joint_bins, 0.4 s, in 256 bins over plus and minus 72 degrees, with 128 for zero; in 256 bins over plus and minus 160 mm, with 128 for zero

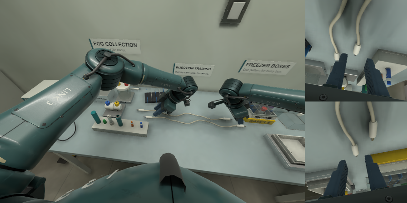R joints 90 48 -107 99 -116 100 -42, 477 -357 65, 4 -57 -82, 100 7 0, 31. L joints 96 -9 -119 65 -84 99 -22, 478 38 62, 1 58 -81, -100 3 1, 31. Torso joints 350. Base. Camera 111 10 482, 72 9 -69, 12 -99 0

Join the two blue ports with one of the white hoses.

126 129 127 125 127 125 127 52 126 131 126 130 127 126 130 52 128 128 128 128
